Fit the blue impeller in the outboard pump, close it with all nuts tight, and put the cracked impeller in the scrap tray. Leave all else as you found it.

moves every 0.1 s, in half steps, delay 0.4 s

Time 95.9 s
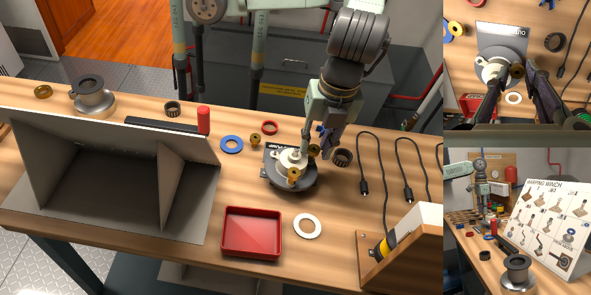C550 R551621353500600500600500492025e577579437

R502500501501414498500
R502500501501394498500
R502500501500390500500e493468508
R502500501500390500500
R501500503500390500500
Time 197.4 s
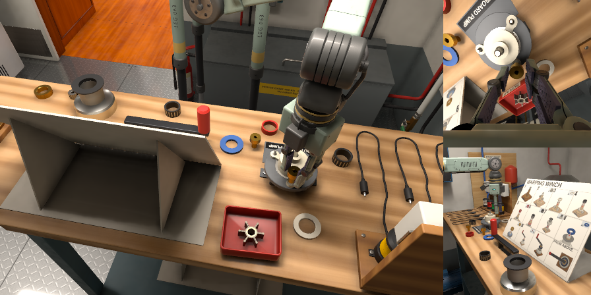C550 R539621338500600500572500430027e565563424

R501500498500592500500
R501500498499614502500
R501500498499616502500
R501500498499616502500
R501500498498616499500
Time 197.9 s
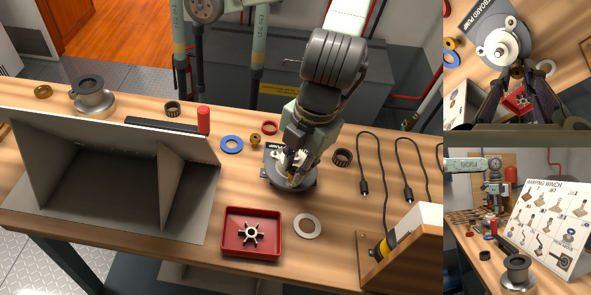C550 R539621338500600501553501415022e566565424

R501500498498618499500
R501500498500618500500
R501500498499616502500
R501500498499618502500
R501500498500616500500
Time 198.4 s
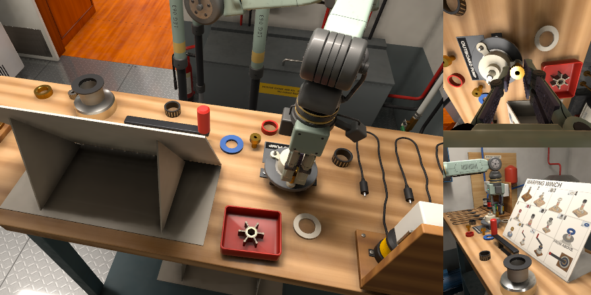C550 R539621338500600501457501410022e568571423

R501500498500614500500
R501500498499616502500e506526496
R501500498499612502500e503512499
R501500498500588500500e499490504
R500500500500562500510
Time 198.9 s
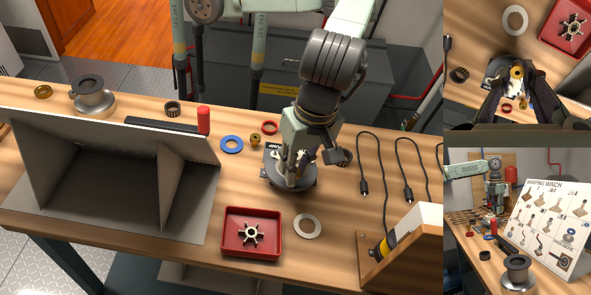C550 R539621338501600501401501489022e569576421

R500500500500532500508
hold
R500500500500502500500
hold
hold
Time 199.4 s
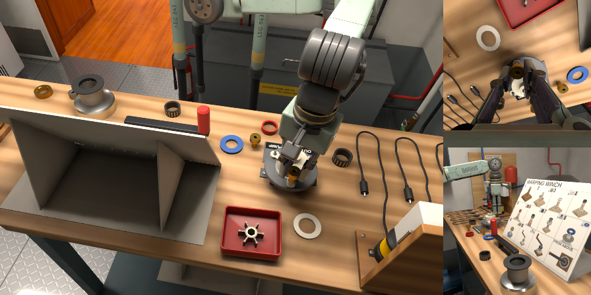C550 R539621338501600500419500558022e569576421

hold
hold
R500500500499458502500
R500500500499418502500
R500500500497396501500
R500500500500394500500
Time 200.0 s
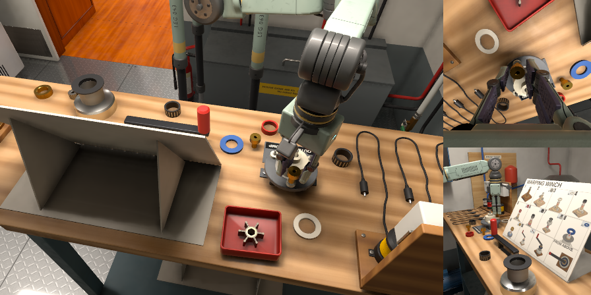C550 R539621338501600500422500563031e569577421

R500498500500392500500
R501498498500396500500
R500500500500396500500
R500500500500394500500
R500500500500394500500
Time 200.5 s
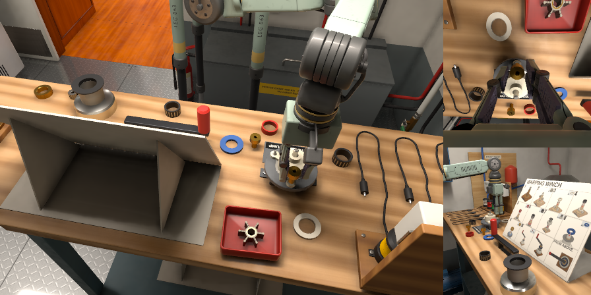C550 R539621338500600500400500503030e569574422

R498500499500394500500e494482504
R499500502500396500500e500502500
R500500500500394500500
R500500500500394500500e498498499
R500498500500394500500e501502498
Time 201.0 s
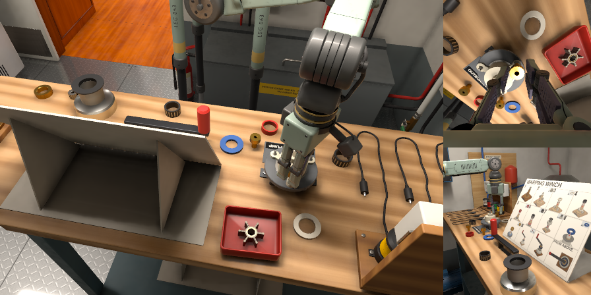C550 R539621338500600500438500422030e567568424

R498500499500396500500
R500500500500398500500e497492501
R500500500500426500500
R500500500500458500470
R500500500500482500500
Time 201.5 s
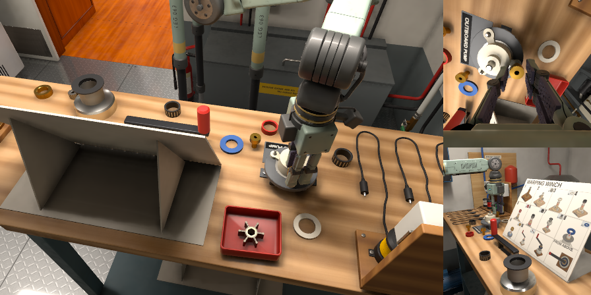C550 R539621338500600500533500406030e567567423

R500500500500496500500
R500500500500506500500
R503500499500520500500
R501500498500554500500
R503500499500590500500
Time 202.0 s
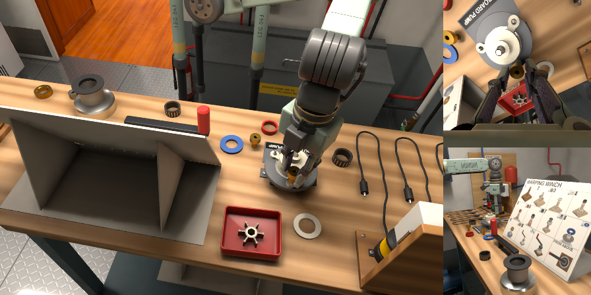C550 R538621338501600500572500430025e566565424

R501500498500612500500
R501500498500616500500
R501500498500618500500
R501500498499616502500
R501500498499616502500
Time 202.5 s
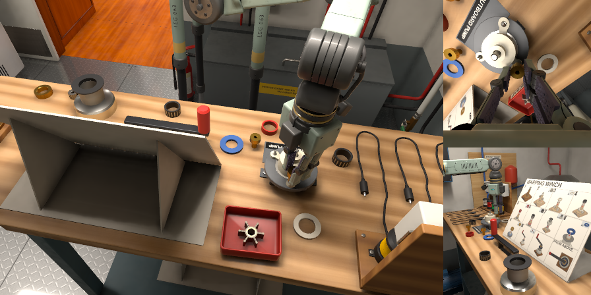C550 R538621338501600500544500410022e567567423

R501500496500618500500
R501500496498618499500
R499500496498616499500
R499500497498618499500
R499500497499616502500
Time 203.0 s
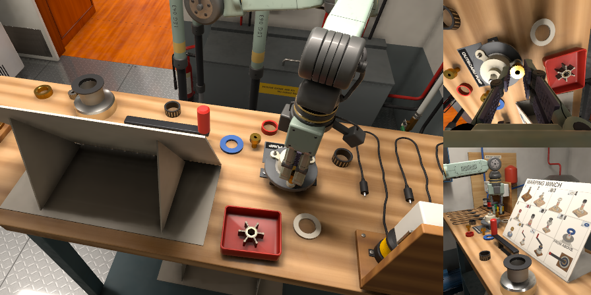C550 R539621338500600500440500420022e569574422

R499500497499616502500e500500500
R499500497499614502500
R499500497499590502500
R499500497500564500510
R496500499499534502508
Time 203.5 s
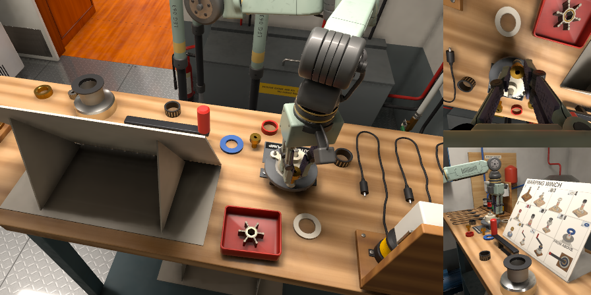C550 R539621338500600500400500498022e570578421

R498500499499514502500
hold
R502500501500494500500
R500500500500458500500
R500500500500420500500
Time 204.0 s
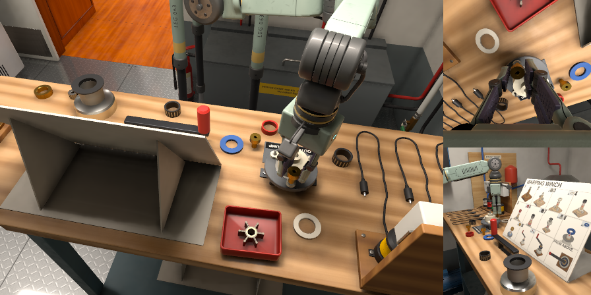C550 R538621338500600500422500562031e570579421

R500500500500398500500
R500500500500398500500
R500500500500394500500
R500500500500396500500
R500500500500394500500
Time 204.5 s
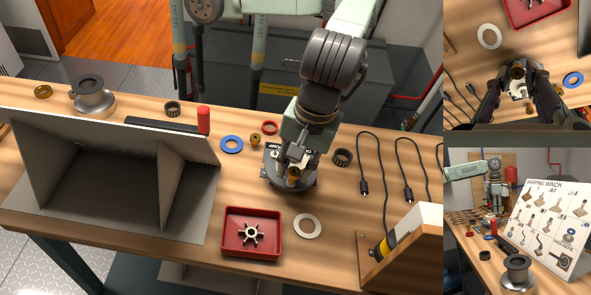C550 R539621338500600500405500531031e569576422

R500498500500392500500
R500498500500392500500
R500500500500396500500
R500500500500394500500
R500500500500396500500e497494501
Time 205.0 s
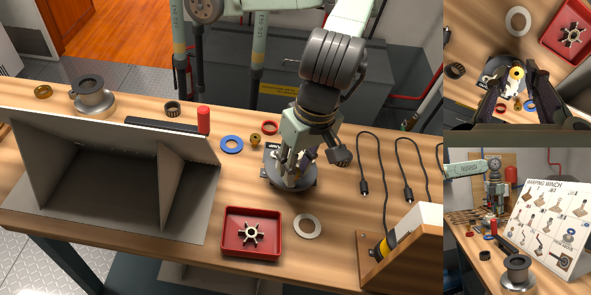C550 R539621338500600500413500451031e569572423

R500500500500394500500e501506498
R500502500500394500500
R500500500500396500500
R500498500500400500500
R500498500500426500500
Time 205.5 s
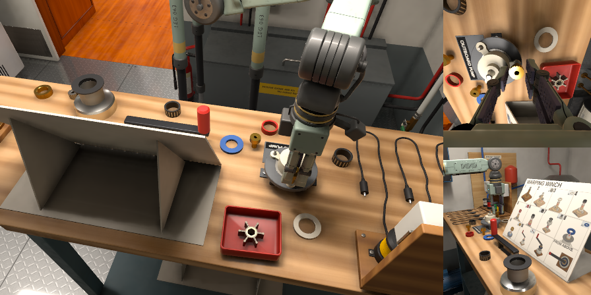C550 R539621338501600500497500400031e567568423

R500500500500456500500
R500500500500482500500
hold
hold
hold
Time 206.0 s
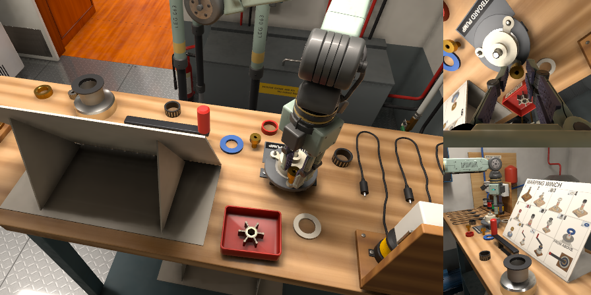C550 R539621338501600500569500427031e565563424

R500500500499502502470
hold
R500500500499506502500
R498500499500518500500
R501500498498554499500
R501500498498590499500
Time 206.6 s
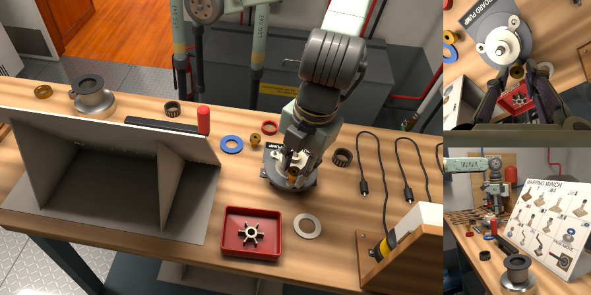C550 R539621338500600500572500430029e565563424

R501500498500610500500
R501500498500614500500e511532493
R501500498500616500500
R501500498500616500500
R501500498500616500500
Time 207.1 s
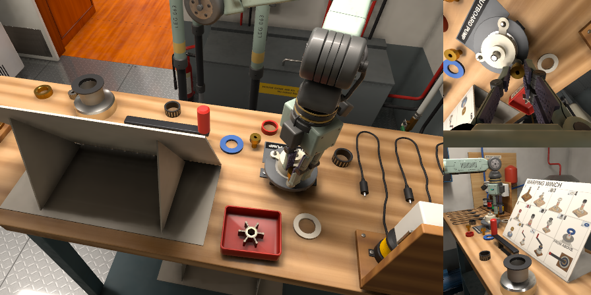C550 R538621338500600500535500406023e567567424

R499500497499616502500
R499500497499616502500
R499500497500616500500
R499500497498616499500
R499500497499616502500
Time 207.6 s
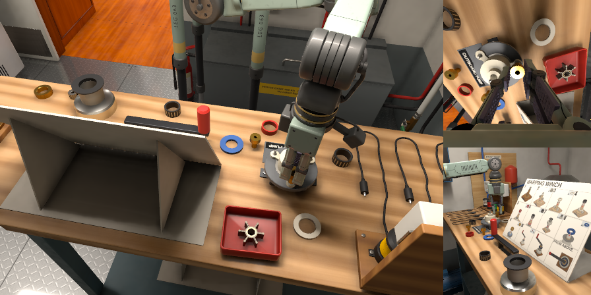C550 R539621338500600501439501420022e569573422

R499500497499614502500
R498500499499612502500e499496502
R498500499499592502500
R498500499500562500510
R498500499500532500507
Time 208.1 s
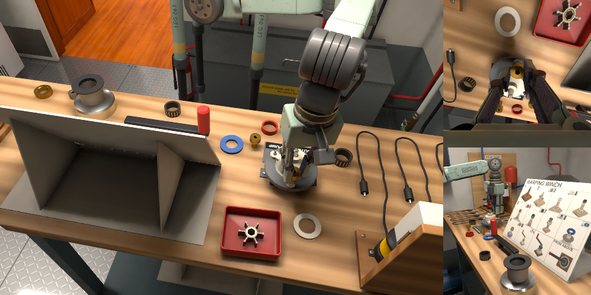C550 R539621338500600501400500508022e569578421

hold
hold
R500500500500494500500
R500500500500460500500
R500500500500420500500
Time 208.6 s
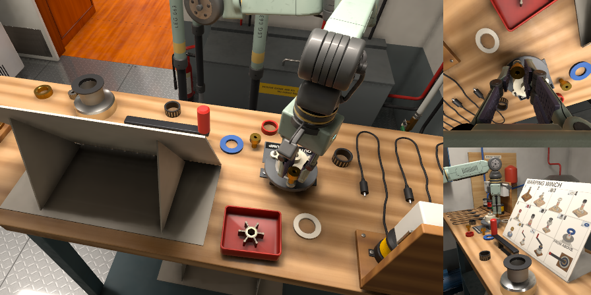C550 R539621338501600500422500563029e569577421

R500500500500398500500
R500500500500396500500
R500500500500396500500
R502500501500394500500
R500500500500392500500
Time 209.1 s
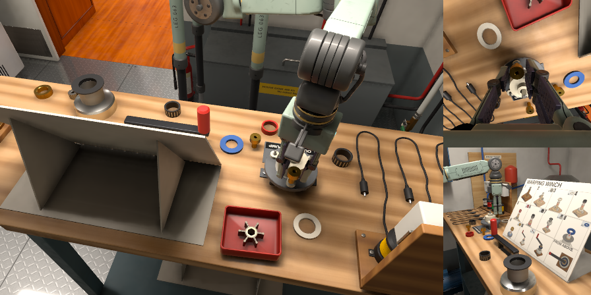C550 R538621338500600501405500530030e569575421

R500500500500394500500
R500500500498394499500
R502500501500394500500
R500500500500394500500e499494502
R498500499500396500500e503504499
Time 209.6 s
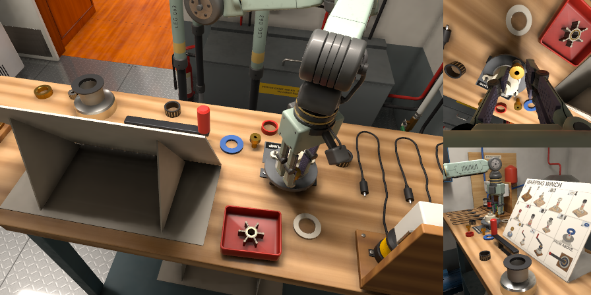C550 R539621338500600501413500451030e568571422

R498500499500396500500
R500500500500396500500e499498502
R500498500500394500500e502506501
R500500500500400500500
R500500500500426500500
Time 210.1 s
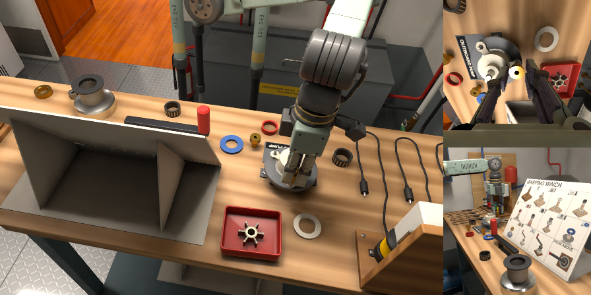C550 R538621338500600500488500401030e567568423

R500500500500456500470
hold
hold
R500500500500508500500
R500500500500518500500
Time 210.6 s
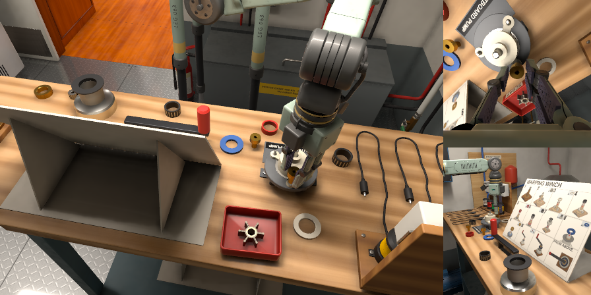C550 R538621338500600500569500427030e567566424

R500500500500554500500
R500500500500590500500
R500500500500610500500
R500500500500612500500
R500500500500616500500
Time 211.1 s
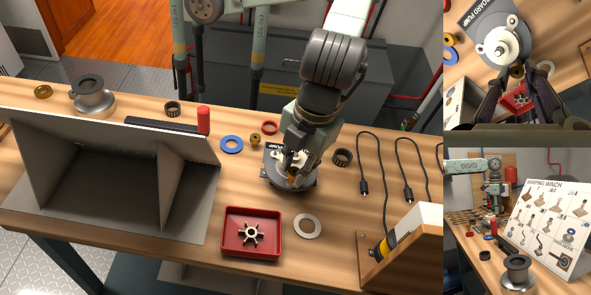C550 R538621338500600500565500424024e567567424

R501500498500614500500e506528494
R501500498500614500500
R501500498500616500500
R501500498500614500500
R501500498500612500500
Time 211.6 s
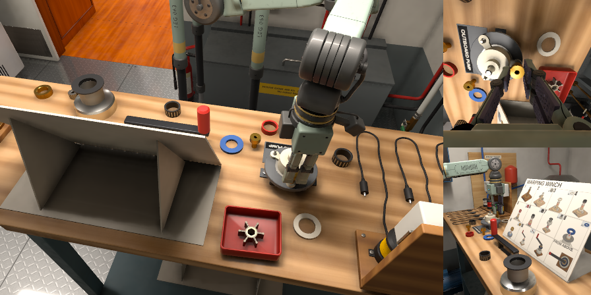C550 R538621338500600500484500401022e568571423

R501500498500614500500
R501500498499616502500e500500500
R501500498499616502500
R499502497500612500500
R499500497500590500500
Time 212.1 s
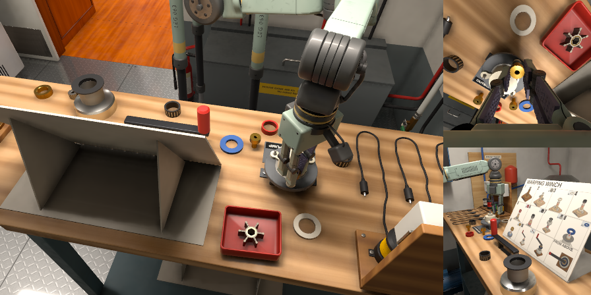C550 R539621338500600501405500469022e569578421

R499500497499562502510
R499500497499534502508
hold
hold
R500500500500492500500
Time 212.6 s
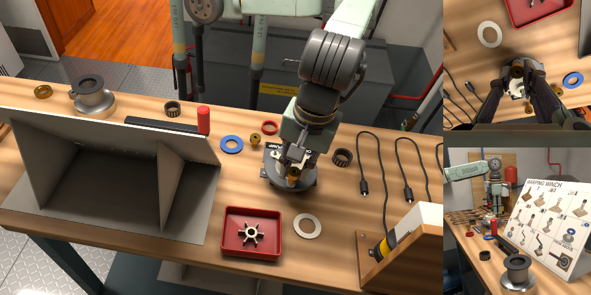C550 R539621338501600501416500555022e570579421

R500500500500458500500
R500500500500422500500
R500500500500400500500
R500500500500396500500
R500500500500392500500
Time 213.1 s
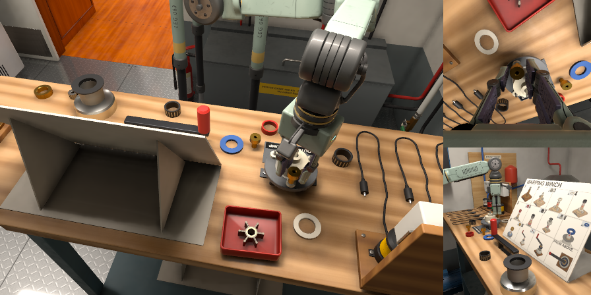C550 R538621338500600500421500562031e570579420

R500500500500394500500
R501500503500392500500
R500500500500396500500
R500500500500394500500
R500500500500396500500
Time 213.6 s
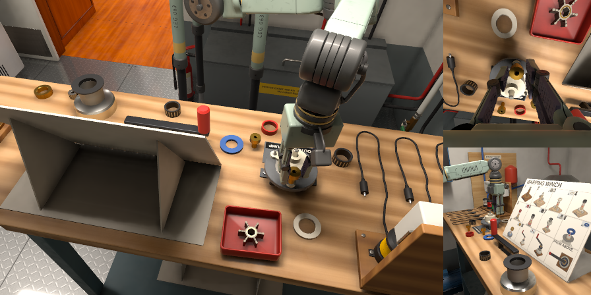C550 R538621338500600500403500476031e569574422

R500500500500396500500
R500500500500396500500
R500500500500392500500e498496499
R500500500500392500500
R500500500500396500500e497492501
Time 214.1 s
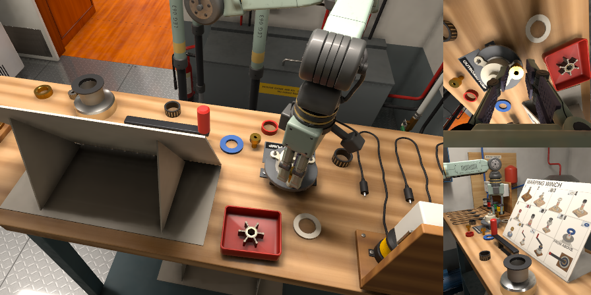C550 R539621338500600500460500408031e568569423

R500498500500400500500
R498500499499428502500
R500500500500456500500
R500500500500480500500
hold
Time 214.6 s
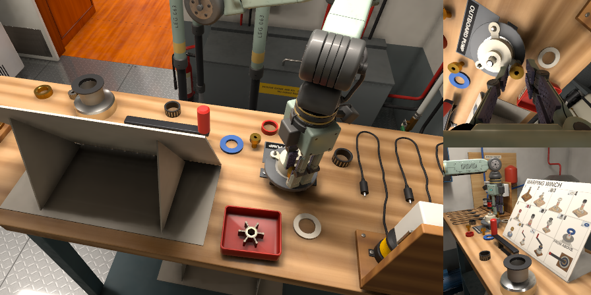C550 R539621338500600500542500409031e567567424

hold
hold
R500500500500502500470
R500500500500504500500
R500500500500508500500
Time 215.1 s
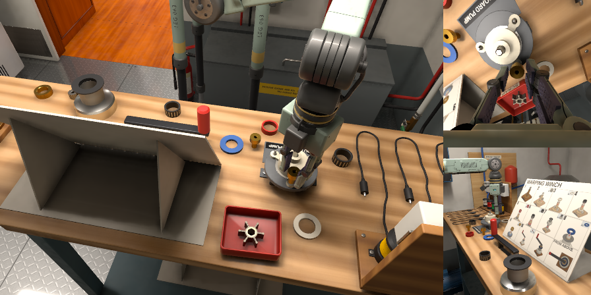C550 R538621338500600500572500431031e566564424

R500500500500518500500
R500500500500552500500
R501500498500588500500
R501500498500610500500
R501500498500614500500
R501500498500614500500
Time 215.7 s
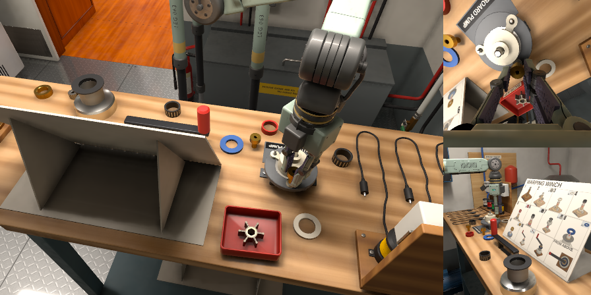C550 R538621338500600500559500419023e567565424

R501500498500616500500
R501500498500616500500
R501500498500616500500e506528494
R501500498500614500500
R501500498500614500500
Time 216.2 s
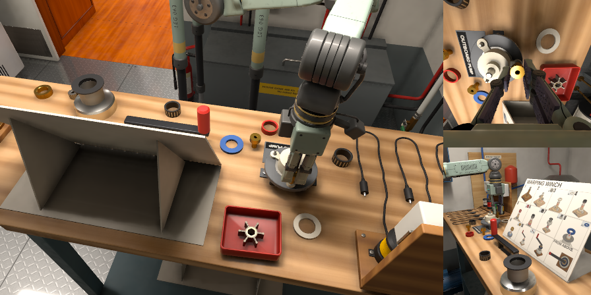C550 R538621338500600500466500406022e568571423

R499500497500616500500
R499500497500616500500
R499500497500614500500e500502500
R499500497500610500500e497490501
R499500497499588502500
